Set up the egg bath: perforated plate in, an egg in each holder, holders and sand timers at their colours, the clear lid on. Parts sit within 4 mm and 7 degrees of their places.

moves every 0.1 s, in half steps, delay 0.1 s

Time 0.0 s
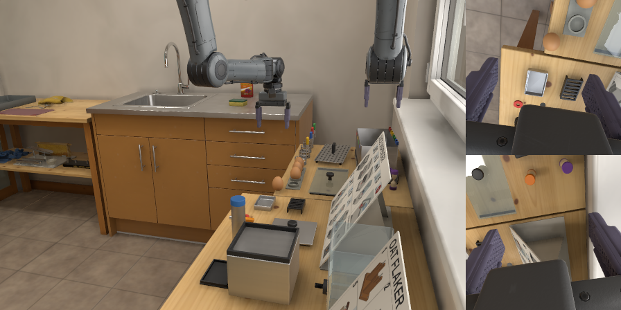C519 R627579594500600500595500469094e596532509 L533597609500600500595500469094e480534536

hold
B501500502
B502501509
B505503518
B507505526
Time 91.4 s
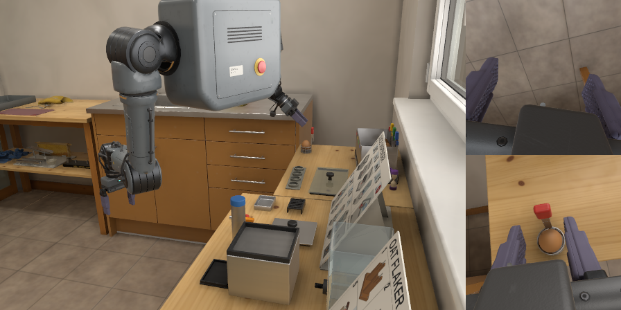C519 R582622714567571479470501405044e509534662 L389663584500600500568500573094e432600505

R512514499500502500500
R524528494
R534536489
R534540489
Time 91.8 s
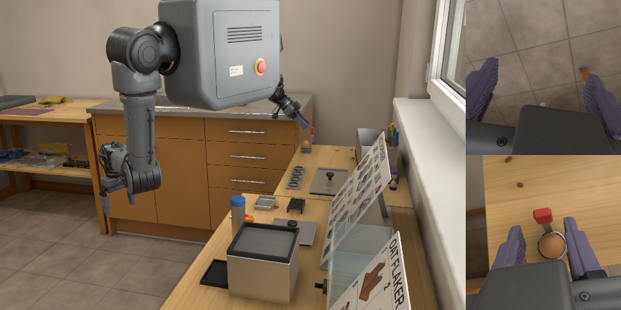C519 R587627712567571478469500405044e514538662 L389663584500600500568500573094e432600505

R527532492
R516520495
R506510498
hold
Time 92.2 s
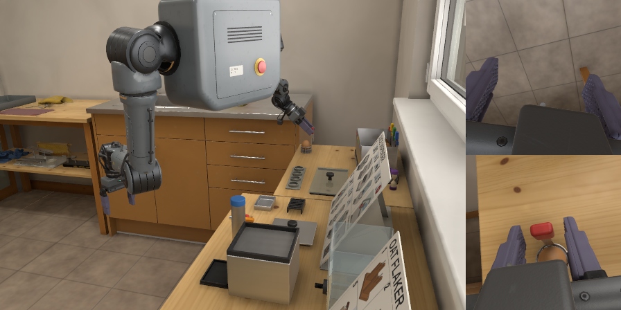C519 R591632711567571478469501405044e518541661 L389663584500600500568500573094e432600505

R500500500
R500500500500500500469
R500500500
hold
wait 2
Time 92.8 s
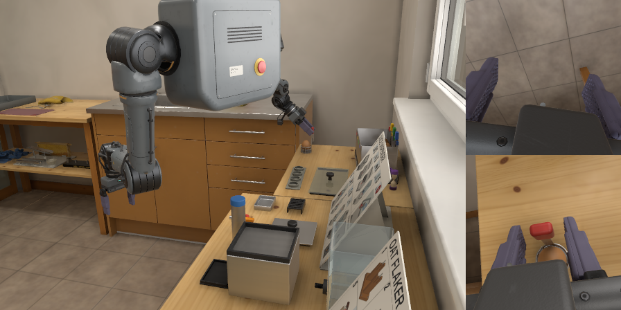C519 R591632711567571478469501405037e518541661 L389663584500600500568500573094e432600505

hold
hold
hold
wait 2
R500474500
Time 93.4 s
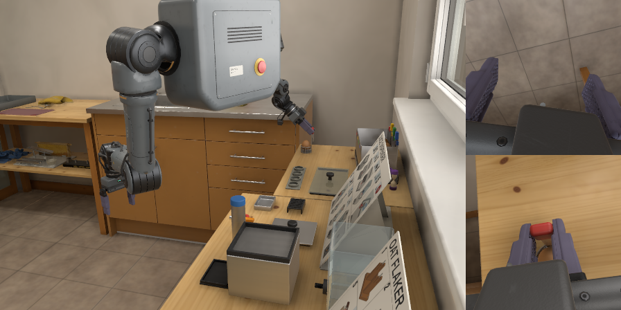C519 R591632711567571478469500405021e518541661 L389663584500600500568500573094e432600505

R503446498
R510420497500498500500
R521402491500498500500
R535402480500498500500e467442503
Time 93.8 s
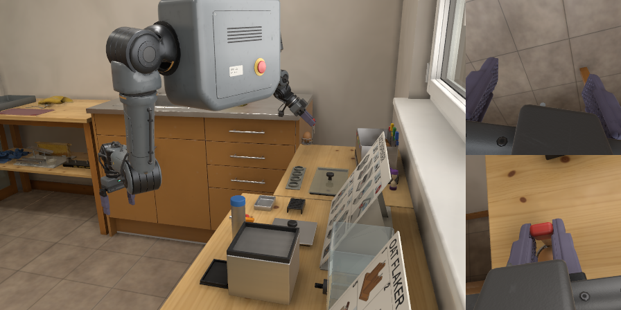C519 R593615710567571480470501405021e509532662 L389663584500600500568500573094e432600505

R551412471
R567428463499498498500
R578444457
R587462453500498500500
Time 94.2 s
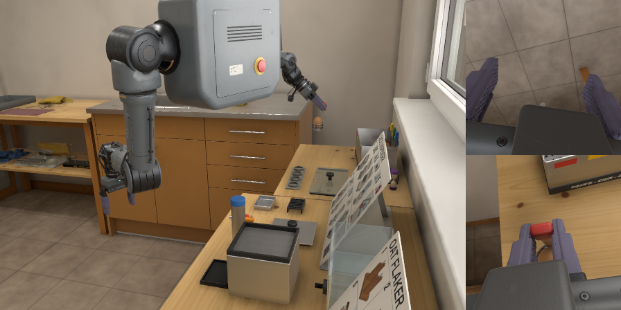C519 R607599702568571480472501404021e508524663 L389663584500600500568500573094e432600505

R593476451500498500500
R594486448
R594490448500498500500
R594492448e554506501
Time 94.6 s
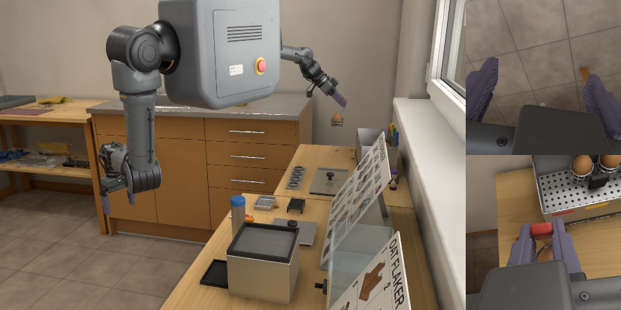C519 R628595691568571481473500404021e518527664 L389663584500600500568500573094e433600505

R594494448502498499500e560506502
R593500451e563508497
R590510453500498500500
R577540466
